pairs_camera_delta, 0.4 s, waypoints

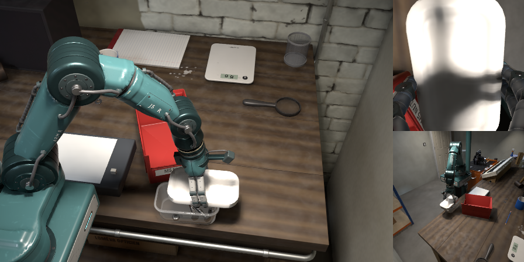R 16 128 960, 20 69 70, -10 72 -68, 91, tips 0 -53 123, 10 52 123, -10 52 124. Camera 897, -1 -69 -72

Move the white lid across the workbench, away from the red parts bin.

position x=+137 y=+5 z=+10 rotation rx=-0.3 ry=-0.2 rz=-0.5 grip=-15 thumb thumb_x=+0 thumb_y=+41 thumb_z=-3 index index_x=+0 index_y=-35 index_z=-1 middle middle_x=+0 middle_y=-33 middle_z=-1
